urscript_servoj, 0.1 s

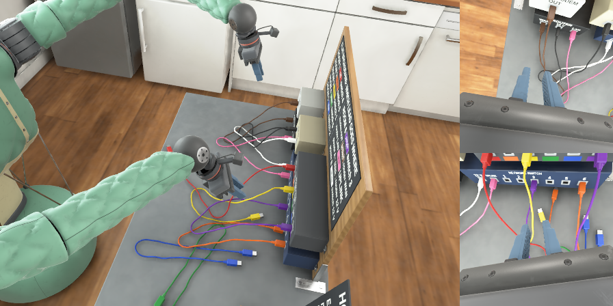R joints 104 34 -104 99 -111 54 -128, 921 -41 137, 59 25 -77, 38 -92 0, 22. L joints 118 56 -112 95 90 -72 42, 887 415 214, 39 2 -92, 6 -100 0, 22. Torso joints 452. Camera 968 -636 902, -10 68 -72, 97 23 8
servoj([1.8100, 0.6000, -1.8112, 1.7264, -1.9331, 0.9357, -2.2286]) # right
rq_move(204) # right
servoj([2.0597, 0.9790, -1.9611, 1.6584, 1.5677, -1.2529, 0.7284]) # left
rq_move(204) # left
set_torso([0.452])

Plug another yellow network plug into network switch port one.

servoj([1.7758, 0.6789, -1.8159, 1.7966, -1.9797, 0.8511, -2.2912]) # right
servoj([2.0582, 0.9789, -1.9615, 1.6561, 1.5684, -1.2520, 0.7265]) # left
